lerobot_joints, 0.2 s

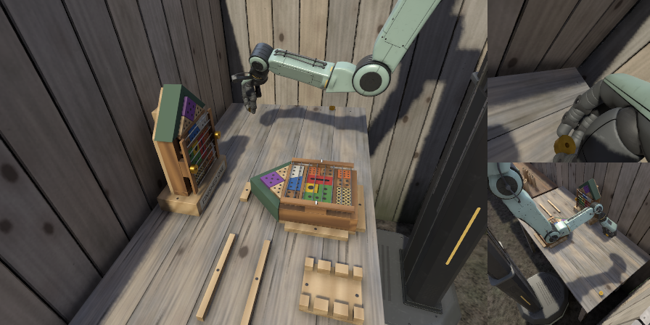R joints 3 14 90 -29 -81 51, 640 -112 136, 0 0 -100, 57 -82 0, 18, tips 19 38 148, 31 76 149, 7 75 149, -14 51 67. Torso joints 831. Base. Camera 259 867 637, 34 -73 -59, -93 -35 -10
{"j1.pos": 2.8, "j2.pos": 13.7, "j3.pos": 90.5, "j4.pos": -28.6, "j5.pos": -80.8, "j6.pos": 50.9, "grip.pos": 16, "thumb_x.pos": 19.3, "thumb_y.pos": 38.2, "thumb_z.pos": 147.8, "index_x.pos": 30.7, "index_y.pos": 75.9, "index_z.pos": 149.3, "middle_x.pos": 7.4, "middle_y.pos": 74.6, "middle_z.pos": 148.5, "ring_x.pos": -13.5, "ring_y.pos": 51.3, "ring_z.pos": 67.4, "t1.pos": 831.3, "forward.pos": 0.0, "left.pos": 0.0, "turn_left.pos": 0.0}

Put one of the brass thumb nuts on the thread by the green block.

{"j1.pos": 2.9, "j2.pos": 13.7, "j3.pos": 90.6, "j4.pos": -28.6, "j5.pos": -80.8, "j6.pos": 50.9, "grip.pos": 3, "thumb_x.pos": 20.3, "thumb_y.pos": 49.3, "thumb_z.pos": 144.7, "index_x.pos": 29.6, "index_y.pos": 68.8, "index_z.pos": 147.4, "middle_x.pos": 7.3, "middle_y.pos": 69.9, "middle_z.pos": 146.9, "ring_x.pos": -13.5, "ring_y.pos": 50.5, "ring_z.pos": 67.9, "t1.pos": 831.3, "forward.pos": -53.0, "left.pos": -1.3, "turn_left.pos": 3.1}
